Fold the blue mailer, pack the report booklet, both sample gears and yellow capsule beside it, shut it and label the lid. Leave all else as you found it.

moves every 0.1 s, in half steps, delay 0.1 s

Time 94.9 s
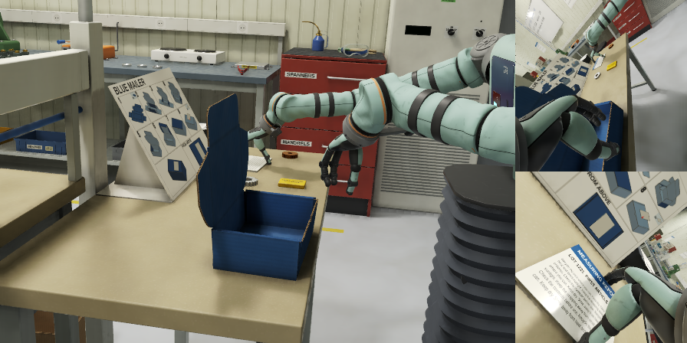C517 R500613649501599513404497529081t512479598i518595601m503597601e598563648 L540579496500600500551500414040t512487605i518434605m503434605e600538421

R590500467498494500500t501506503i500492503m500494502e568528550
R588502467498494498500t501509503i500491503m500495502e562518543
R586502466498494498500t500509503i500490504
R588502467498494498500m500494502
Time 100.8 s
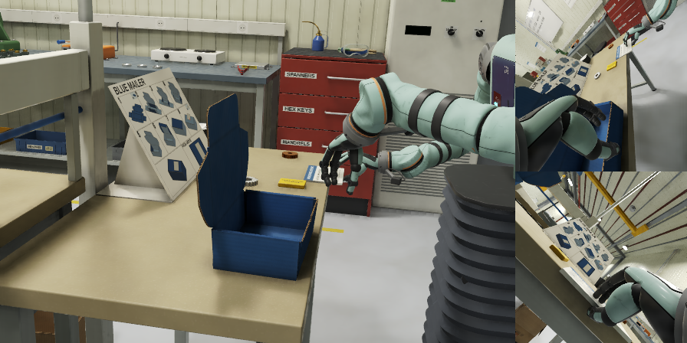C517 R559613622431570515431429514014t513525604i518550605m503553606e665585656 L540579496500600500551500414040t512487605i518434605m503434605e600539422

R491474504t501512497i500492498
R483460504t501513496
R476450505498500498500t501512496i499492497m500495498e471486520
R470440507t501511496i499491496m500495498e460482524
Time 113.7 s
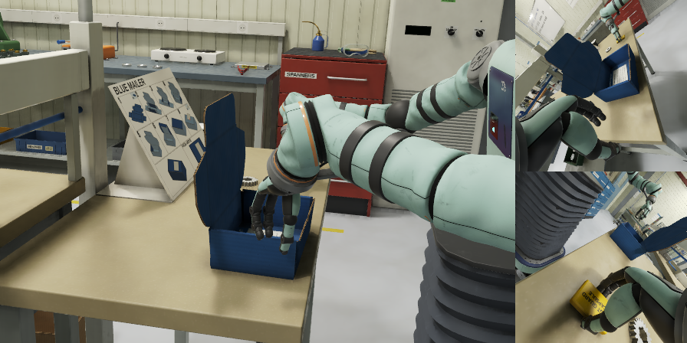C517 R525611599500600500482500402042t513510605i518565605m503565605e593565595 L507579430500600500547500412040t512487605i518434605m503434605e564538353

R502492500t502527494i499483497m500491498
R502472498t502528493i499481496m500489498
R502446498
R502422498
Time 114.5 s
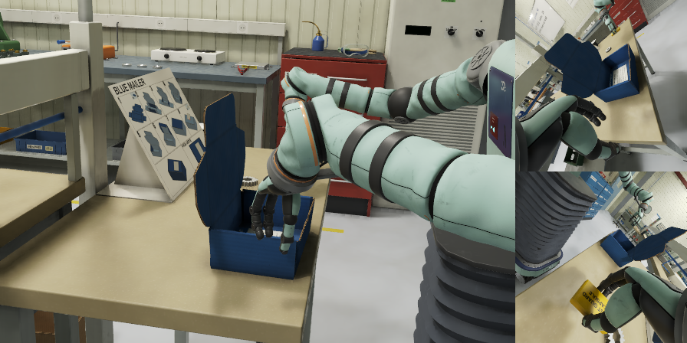C517 R525593599500600500482500402039t513512604i518564605m503564605e594557600 L508579430500600500547500412040t512487605i518434605m503434605e564538353

hold
R493492449
R484486398
R480482381
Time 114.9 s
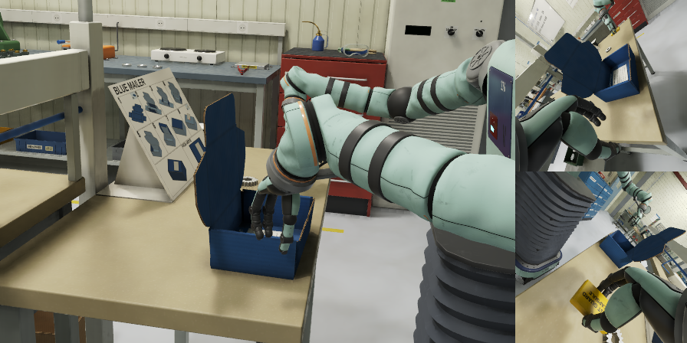C517 R524593591500600500482500402039t513512604i518564605m503564605e595559599 L507579431500600500547500412040t512487605i518434605m503434605e564538353

R481482379e479526477
R480484381
R480486381498502502500
R480484381
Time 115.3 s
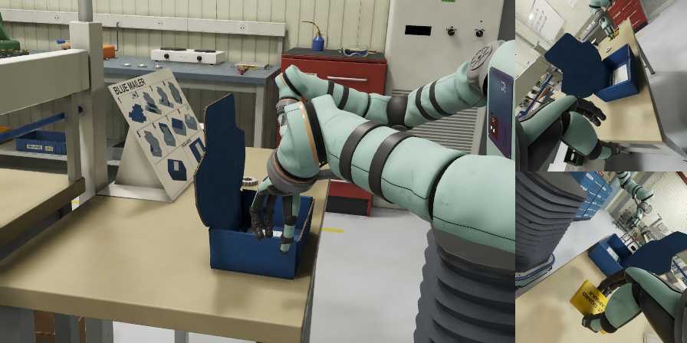C517 R519590565501600501482501402039t513512604i518564605m503564605e589563594 L507579430500600500547500412040t512487605i518434605m503434605e564538353

R482484381
R480484381e451514452
R480484381e447514445
R482484381e447510445
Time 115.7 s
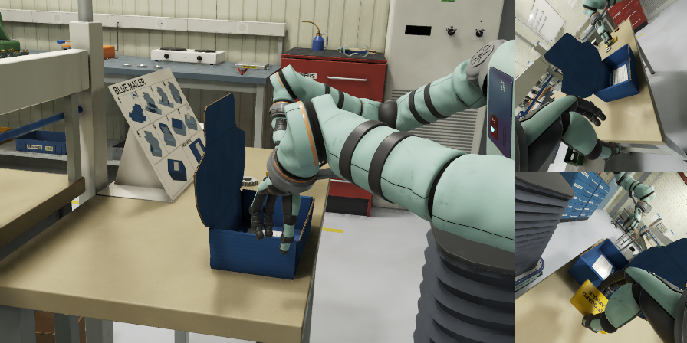C517 R514587539500600500481500402039t513512604i518564605m503564605e579566584 L507579430500600500547500412040t512487605i518434605m503434605e564538353

R481488385500502502500e448508441
R481508403
R486534427
R490556461
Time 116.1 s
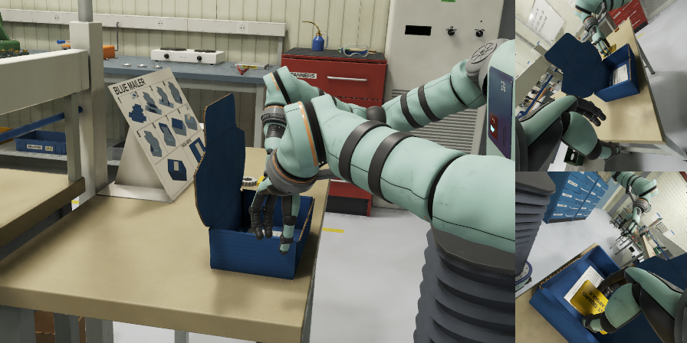C517 R510588516500600501480501402039t513512604i518564605m503564605e570569572 L507579430500600500547500412040t512487605i518434605m503434605e564538353

R496568491
R500568502
R502558502
R502544500
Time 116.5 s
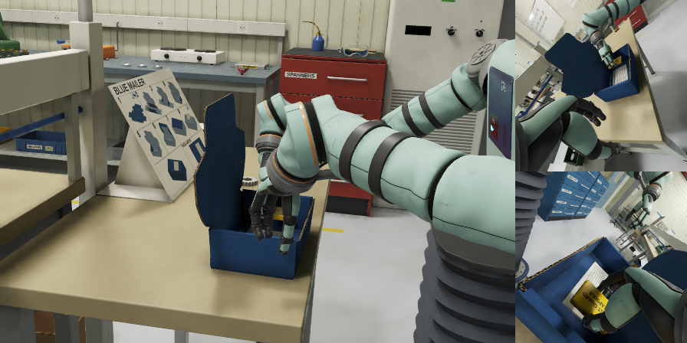C517 R508603513500600500480500402039t513512604i518564605m503564605e574576568 L507579430500600500547500412040t512487605i518434605m503434605e564538353

R502530500t502522496i500486497m500493498
R503514503t500507499i500495499m500497499
Rt500499500i500501500m500501500
Rt500499500i500501500m500501500
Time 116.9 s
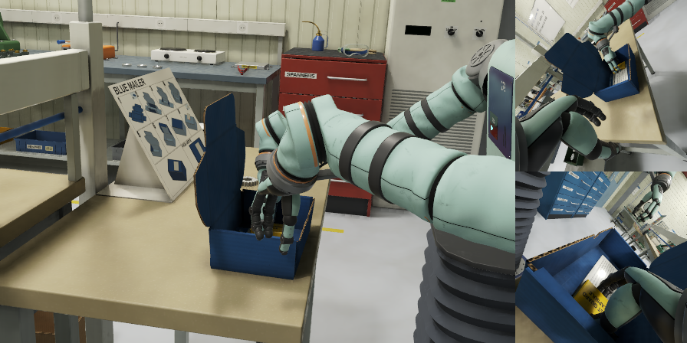C517 R508609513500600500480500402041t513511604i518564605m503565605e575577567 L507579430500600500547500412040t512487605i518434605m503434605e564538353

R502498500t500499500i500502500m500502500
Rt500498500i500502500m500503500e498504491
Rt500495500i500506500m500506500
Rt500493500i500508500m500510500
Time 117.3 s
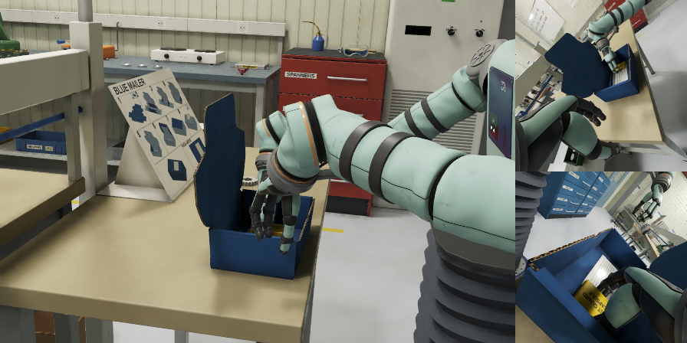C517 R508609513500600500480500402045t512509604i518566605m503567605e575578566 L507579430500600500547500412040t512487605i518434605m503434605e564538353

Rt500495500m500511500
Rt500498500m500509500
hold
Rt500501500
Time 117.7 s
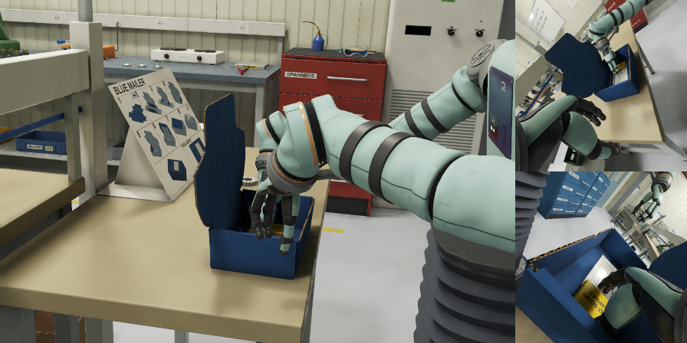C517 R508609513500600500480500402060t512503605i518574605m503578605e575578566 L507579430500600500547500412040t512487605i518434605m503434605e564538353

hold
Rm501500500
Rm501499500
Rm501498500
Rm500497500
R502490502m500497500
R502456502m499497500
R502420500
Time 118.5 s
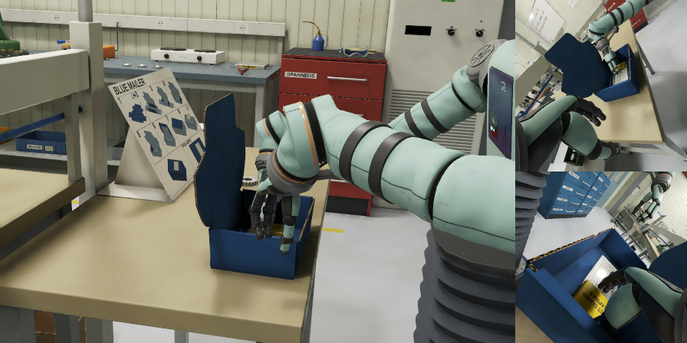C517 R508607513500600500480500402058t512504605i518574605m504576605e574576567 L507579430500600500547500412040t512487605i518434605m503434605e564538353

R503404505500502500500
R506406518498506498500t500497500i500503500m500502500
R515430553498520498500i500504500m500503500e512472548
R525456590500534500500e545490564
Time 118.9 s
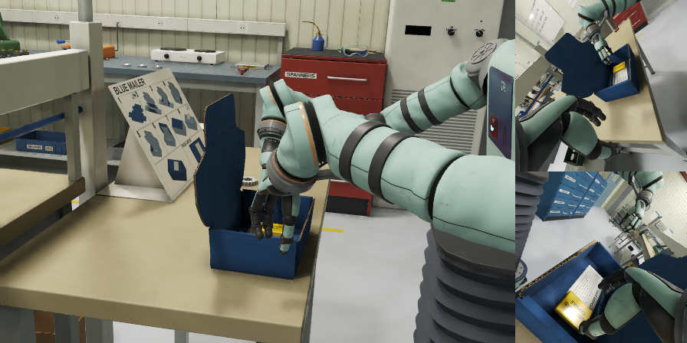C517 R509588516500600500476500403059t512503605i518575605m503575605e572568576 L507579430500600500547500412040t512487605i518434605m503434605e564538353

R530476611500542500500e566496570
R530488620498546500500t500497500i500502500m500503500e575496568
R528494619498546500500t500496500i500503500m500504500e576494561
R522496618500544498500i500503500e571492549
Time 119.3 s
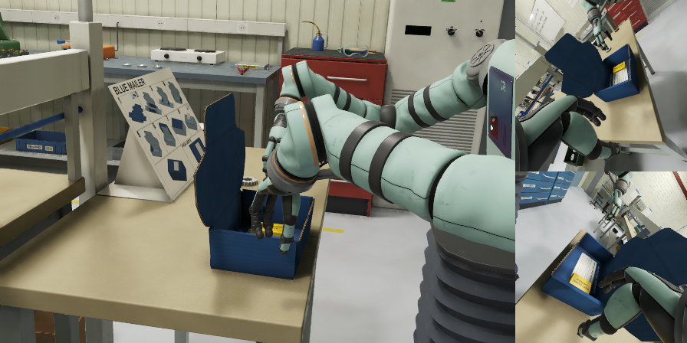C517 R515583540499600499446499416065t512500605i518578605m503579605e589567591 L508579430500600500547500412040t512487605i518434605m503434605e564538353

R500506615502546498500e553496530
R477520610502546500500t500497500i500503500m500502500
R461532606500544500500t500496500i500504500m500503500
R452536604500544500500t500498500i500502500
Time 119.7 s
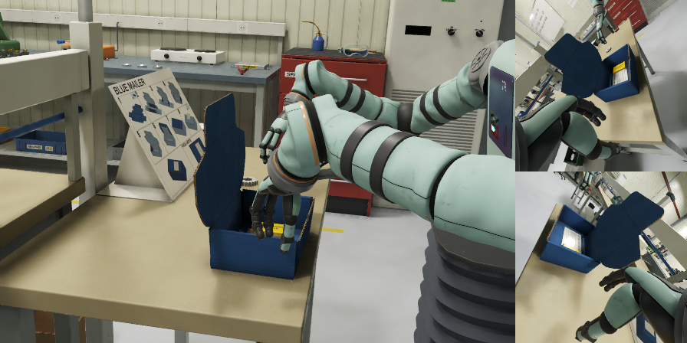C517 R513586565500600499421499439073t512497605i518582605m503582605e597567595 L508579430500600500547500412040t512487605i518434605m503434605e564539353

R448538601502544500500t501497500i500503500m500504500
R448538601504544501500
R449538597504542501500
R454540586502538500500
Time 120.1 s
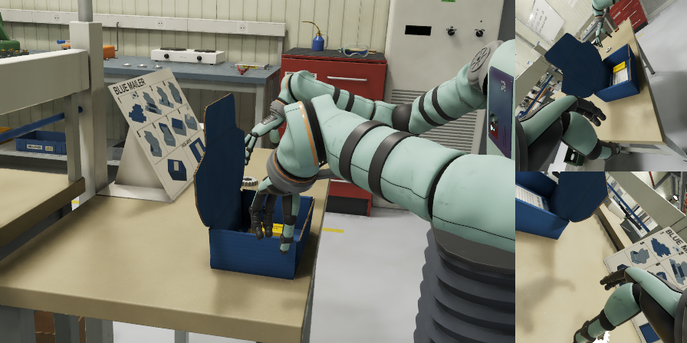C517 R501595588500600499405500469080t513493604i518586605m503586605e593567593 L507579430500600500547500412040t512487605i518434605m503434605e564538353

R471550557502526500500
R486554527504514501500
R496534509
hold
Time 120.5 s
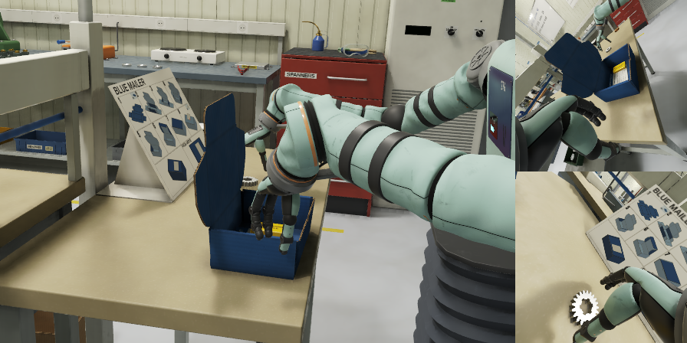C517 R495606599501600499401501485081t513493604i518586605m503586605e589568590 L507579430500600500547500412040t512487605i518434605m503434605e564538353

hold
R500498498
hold
hold
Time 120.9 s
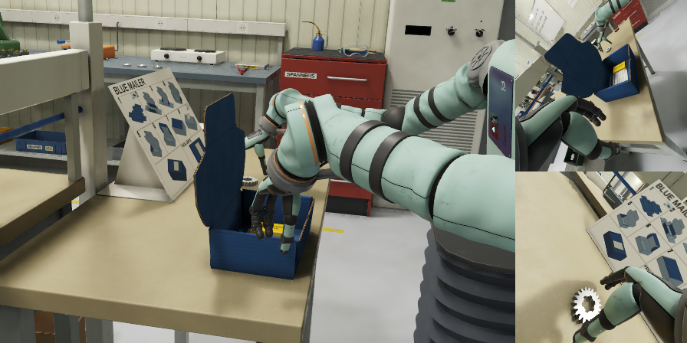C517 R495606599500600500401500485081t513493604i518586605m503586605e589568590 L508579430500600500547500412040t512487605i518434605m503434605e564538353

R504506499500502502500
R506516499
R504520499
R502518498
